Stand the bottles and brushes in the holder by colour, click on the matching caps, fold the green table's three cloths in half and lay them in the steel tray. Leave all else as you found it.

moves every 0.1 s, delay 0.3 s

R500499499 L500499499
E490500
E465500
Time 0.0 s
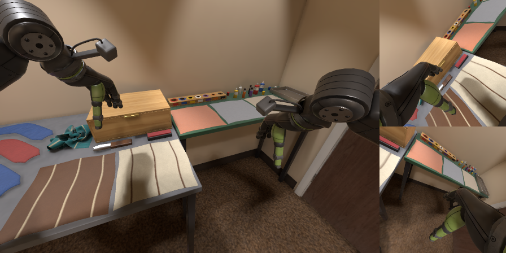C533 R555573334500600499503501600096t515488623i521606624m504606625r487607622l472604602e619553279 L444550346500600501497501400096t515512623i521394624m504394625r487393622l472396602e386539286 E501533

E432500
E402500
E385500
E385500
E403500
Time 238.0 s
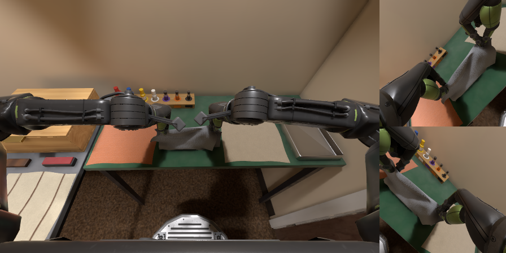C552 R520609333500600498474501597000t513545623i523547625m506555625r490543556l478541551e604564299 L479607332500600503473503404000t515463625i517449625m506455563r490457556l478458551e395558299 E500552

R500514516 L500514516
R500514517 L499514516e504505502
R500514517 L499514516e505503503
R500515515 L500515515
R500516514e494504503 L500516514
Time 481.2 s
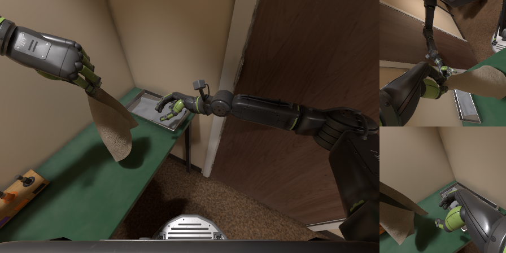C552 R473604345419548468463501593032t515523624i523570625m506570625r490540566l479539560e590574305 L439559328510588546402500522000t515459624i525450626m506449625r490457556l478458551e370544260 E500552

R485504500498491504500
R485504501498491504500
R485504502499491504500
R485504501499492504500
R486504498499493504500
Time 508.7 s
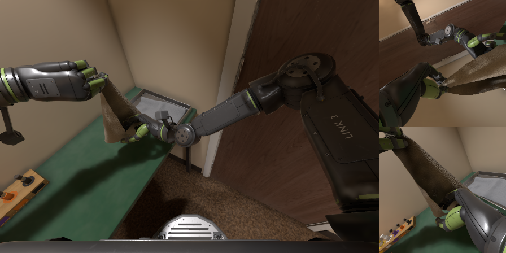C552 R445606322412534468467501594029t515525624i523569625m507569625r490540566l479539559e559549317 L444557334524531592403499525000t515459624i525450626m506448625r490457556l478458551e366552237 E500552

R506496501t500505500i500496500m500494500
R505497500t500504500i500496500m500494500
Rt500504500i500496500m500494500
Rt500504500i500496500m500494500
Rt499504500i500496500m500494500
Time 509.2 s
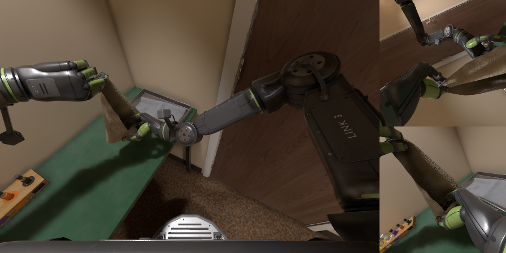C552 R446605323412534468466501594020t515530624i523565625m507564626r490540566l479539559e560548316 L444557334524531592403499525000t515459624i525450626m506448625r490457556l478458551e366552237 E500552

Rt499504500i500496500m500494500
Rt500505500i500496500m500494500
Rt500505500i500495500m500494499
Rt500505500i500495500m500494499
Rt500505500i500495500
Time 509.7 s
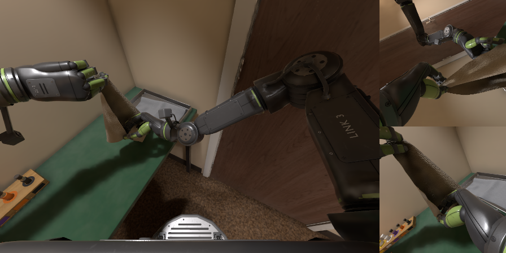C552 R447605323412534468467501594006t515535624i523559625m507554626r490540566l479539559e561548316 L444557334524531592403499525000t515459624i525450626m506448625r490457556l478458551e366552237 E500552

Rt500507499i500495500
Rt500508499i500495500m499496499
Rt500503499i500494499m499497499
Rt500508497i499496498m499494497
Rt501513496i498495498m499492496r500500498l500500498
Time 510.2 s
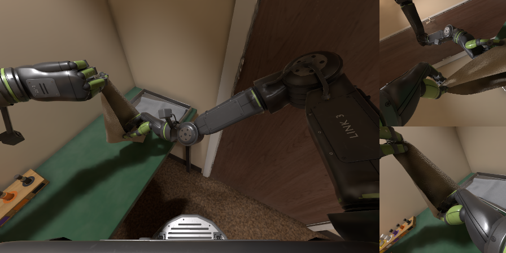C552 R447605323412534468467501594000t515539625i524553626m507550627r490540566l479539559e561548316 L444557334524531592403499525000t515459624i525450626m506448625r490457556l478458551e366552237 E500552

Rt501517494i498494497m499491495r500500497
Rl501500497
Rr500500497
Ri498494498r500500497l501501498
Rl501501498
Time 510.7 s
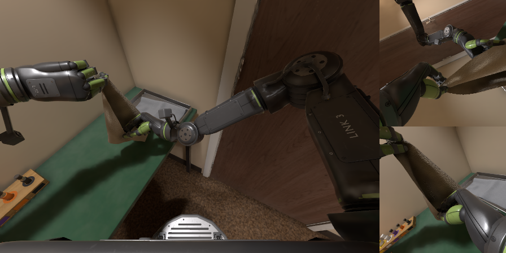C552 R447605323412534468467501594000t515540625i524551626m507550627r490540564l478539558e561548316 L444557334524531592403499525000t515459624i525450626m506448625r490457556l478458551e366552237 E500552

Rr500500497l500500498
Rl500500498
Rr500501497l500500498
Rl500501498
Rr500501498l500501498
